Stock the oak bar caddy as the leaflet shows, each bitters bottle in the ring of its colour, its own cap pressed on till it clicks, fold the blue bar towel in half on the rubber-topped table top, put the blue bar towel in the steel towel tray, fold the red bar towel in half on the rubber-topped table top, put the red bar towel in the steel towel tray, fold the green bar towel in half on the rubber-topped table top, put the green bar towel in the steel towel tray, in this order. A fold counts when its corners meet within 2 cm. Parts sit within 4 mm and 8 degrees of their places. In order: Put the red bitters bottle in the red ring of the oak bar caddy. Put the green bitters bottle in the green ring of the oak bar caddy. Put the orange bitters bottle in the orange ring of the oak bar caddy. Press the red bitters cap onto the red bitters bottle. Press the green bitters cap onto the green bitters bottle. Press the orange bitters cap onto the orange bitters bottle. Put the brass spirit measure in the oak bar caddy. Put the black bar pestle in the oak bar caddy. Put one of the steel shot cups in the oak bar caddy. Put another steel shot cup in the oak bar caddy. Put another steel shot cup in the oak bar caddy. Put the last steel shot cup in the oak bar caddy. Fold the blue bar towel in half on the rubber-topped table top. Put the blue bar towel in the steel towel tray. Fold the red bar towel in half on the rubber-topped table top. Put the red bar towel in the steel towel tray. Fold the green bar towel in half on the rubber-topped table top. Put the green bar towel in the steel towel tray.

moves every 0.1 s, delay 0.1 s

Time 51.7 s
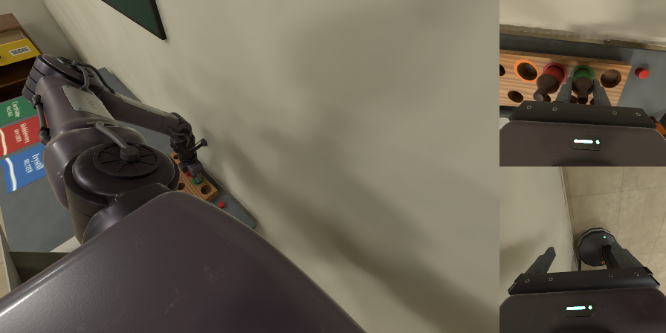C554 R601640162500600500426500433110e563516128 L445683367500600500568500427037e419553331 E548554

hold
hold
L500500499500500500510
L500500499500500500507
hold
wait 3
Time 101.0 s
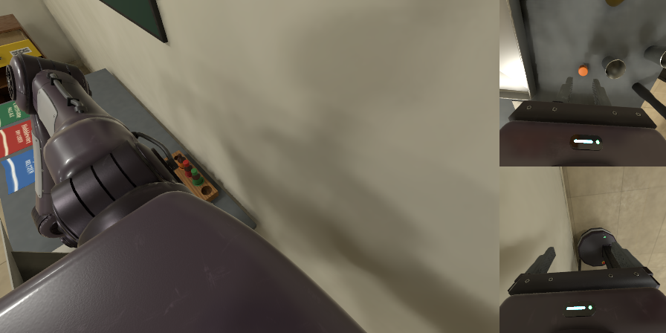C554 R601642162500600500426500433110e565517128 L396683291500600501568500427038e416551329 E548554

hold
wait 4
L500500501
hold
hold
hold
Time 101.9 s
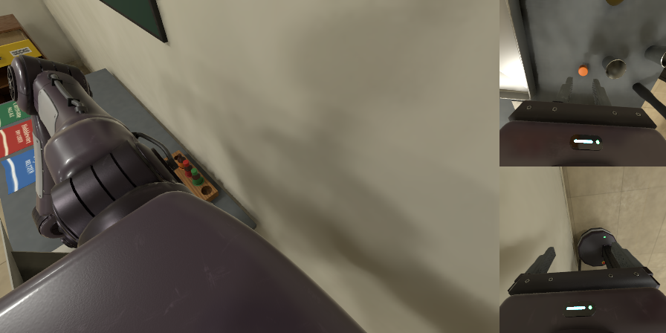C554 R601642162500600500426500433110e565517128 L396683291500600501568500427038e416552329 E548554

L500502500
L500504500
L501508499
L501512499
L500517500
L500521500e500519498
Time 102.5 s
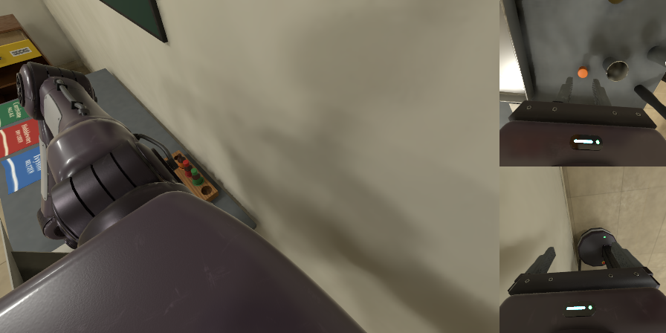C554 R601642162500600500426500433110e565517128 L396686291500600501568501427038e417555329 E548554

L500522500
L499520498499500500500
L501518501
L500514500
L500509500
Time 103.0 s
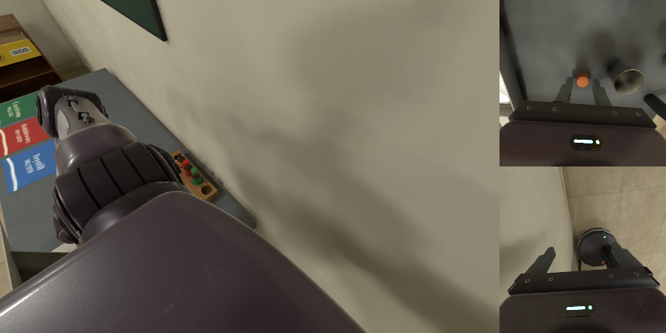C554 R601641162500600500426500433110e564516128 L396697291500600500568500427038e417565327 E548554

L500505500
L500502500
hold
L500500499500500500462
hold
hold
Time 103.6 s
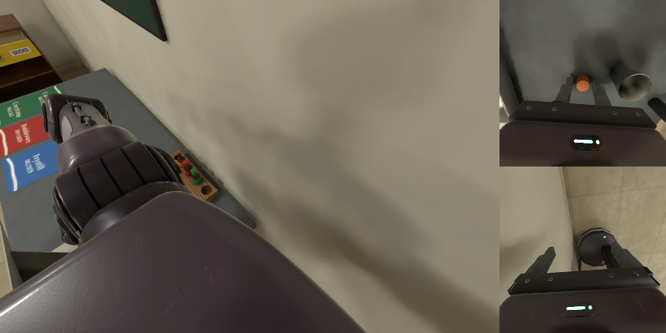C554 R601641162500600500426500433110e564516128 L396700291500600500568500427038e417568327 E548554

hold
hold
hold
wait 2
L500497501
L500494501
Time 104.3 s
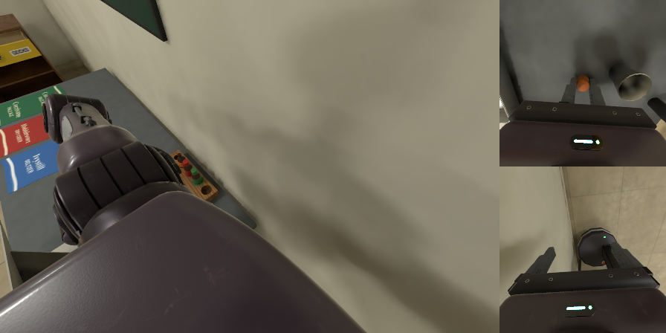C554 R601641162500600500426500433110e564516128 L396700291500600500568500427023e417568327 E548554

L500490501
L500485501
L500479501
L500474502
L501470507
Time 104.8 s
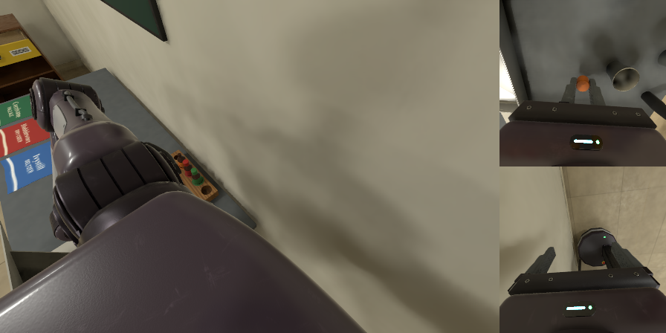C554 R601641162500600500426500433110e564516128 L396691292500600500568500427023e417561328 E548554

L502467513
L506469522500500500500
L509472530
L511475534500500500500
L511477536
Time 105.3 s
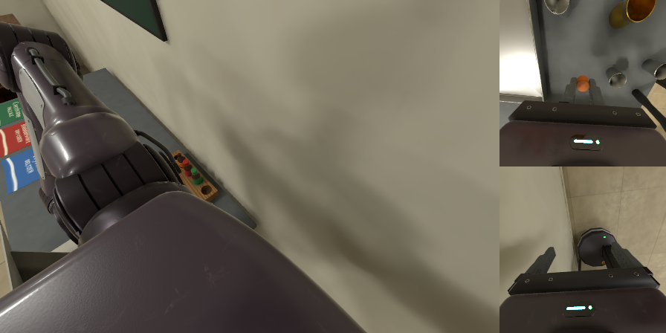C554 R601641162500600500426500433110e564516128 L399675303500600500568500427023e418540329 E548554

L510480538e505467492
L510484539
L509490541
L508495542
L508497543
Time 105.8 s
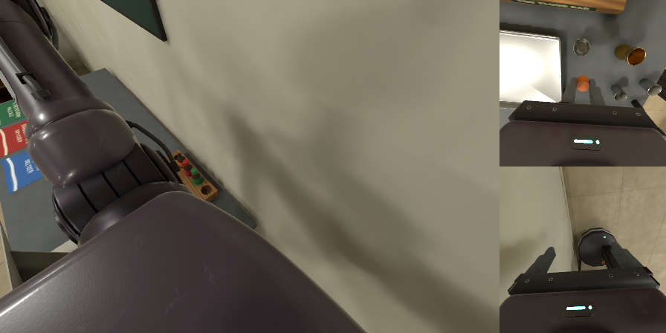C554 R601641162500600500426500433110e564516128 L405666325500600500568500427023e421523326 E548554

L509497544
L509497544
L509497543
L509497542
L509497542
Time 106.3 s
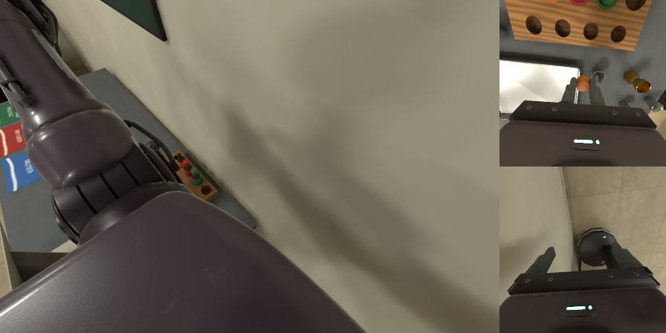C554 R601641162500600500426500433110e564516128 L410665349500600500568500427023e421523326 E548554

L508497542
L508497543
L510498542
L512498541
L515498537
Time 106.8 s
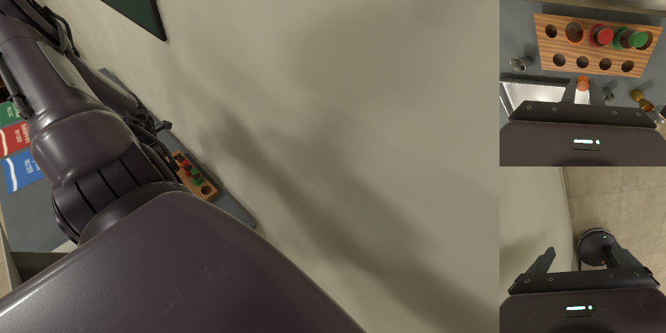C554 R601641162500600500426500433110e564516128 L415664373500600500568500427023e421530329 E548554

L517499532
L518501526
L517502520
L511506513
L506510507
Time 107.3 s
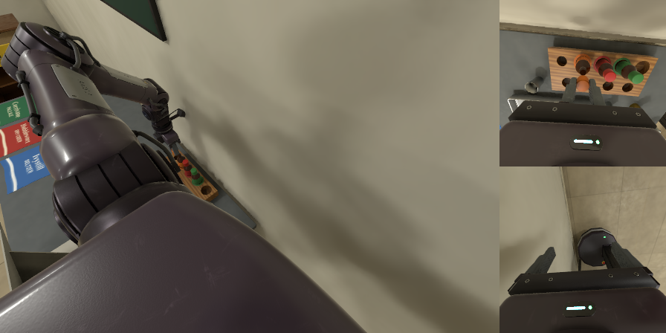C554 R601641162500600500426500433110e564516128 L424665388500600500568500427023e421542332 E548554

L503509502
L501505500
L500502499
hold
hold
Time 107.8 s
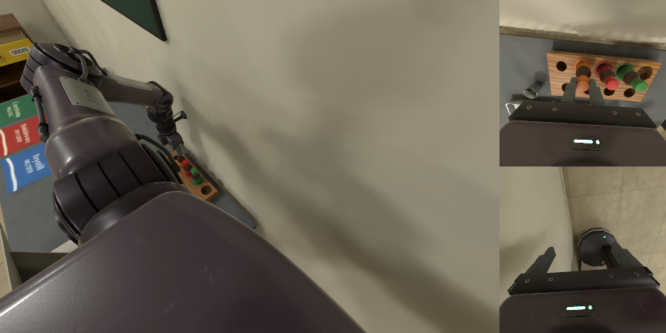C554 R601641162500600500426500433110e564516128 L425668390500600500568500427023e421549333 E548554

hold
hold
hold
L500498498
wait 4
L499500498
L499502498
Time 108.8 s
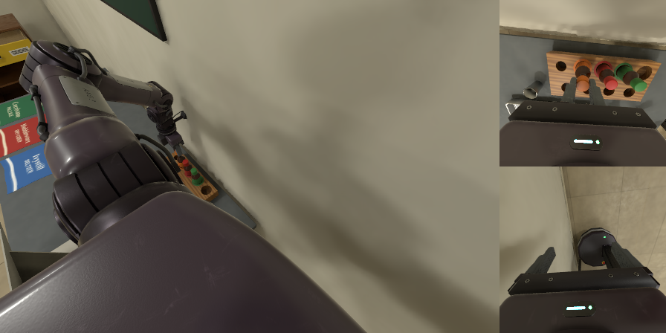C554 R601641162500600500426500433110e564516128 L425668390500600500568500427023e421548333 E548554

L500503498
L500503499
L500503499
L500503499
L500502499
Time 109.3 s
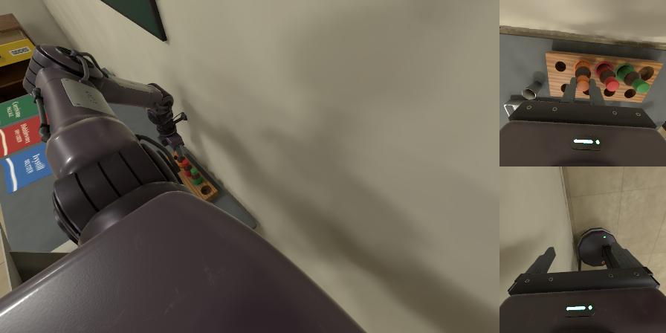C554 R601641162500600500426500433110e564516128 L425670389500600500568500427023e421550333 E548554

L500502499
L500503499
L500503499
L500503499
L500503499
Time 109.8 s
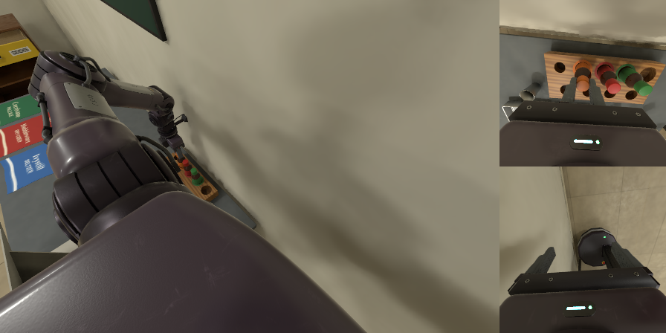C554 R601641162500600500426500433110e564516128 L425672389500600500568500427023e421552333 E548554

L500503498
L500505498
L499506498
L499508498
L499509498
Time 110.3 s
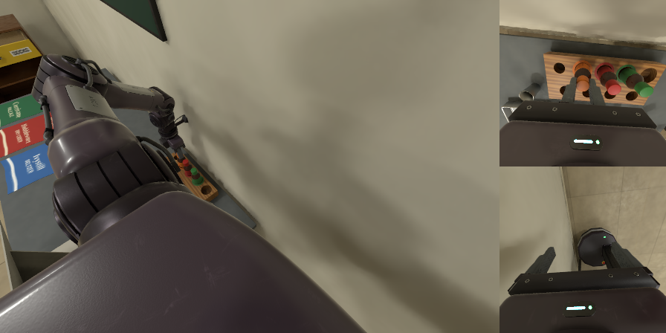C554 R601641162500600500426500433110e564516128 L425673390500600500568500427023e421554333 E548554

L499510498
L499512498
L499513498
L499514498
hold
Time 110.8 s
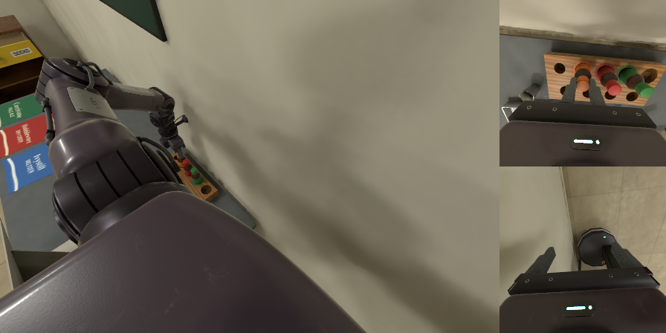C554 R601641162500600500426500433110e563516129 L425673391500600501568501427023e420555334 E548554

hold
L499502502500500500500
hold
hold
R500500499
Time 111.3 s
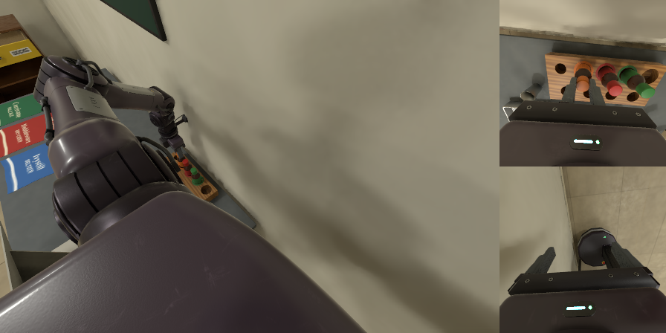C554 R601641162500600500426500433110e564516128 L425673391500600501568501427023e421554333 E548554

hold
hold
L499501500
L499500500
L499498500
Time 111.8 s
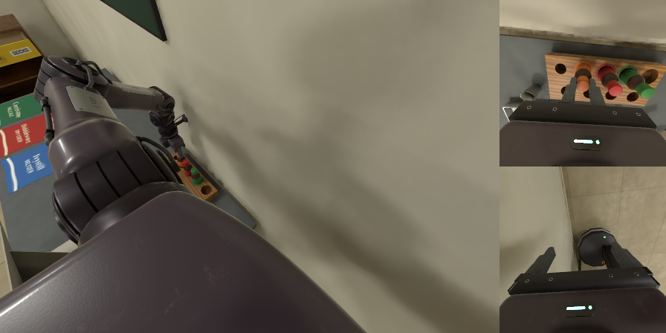C554 R601641162500600500426500433110e564516128 L425673391499600501568501427023e421554333 E548554

L500497500
L500495499
L500494499
hold
hold
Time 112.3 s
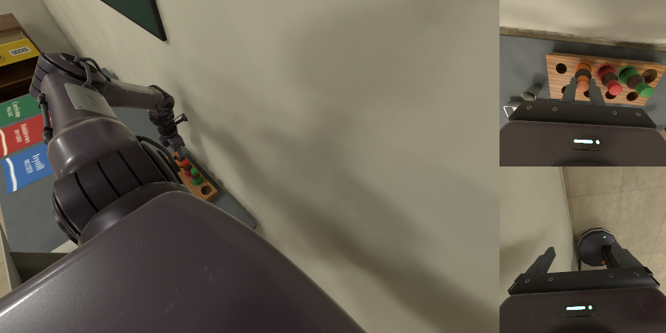C554 R601641162500600500426500433110e564516128 L425672390500600501568501427023e421552332 E548554

hold
L500500497499500500500
L500501496
L500502496
L499502497
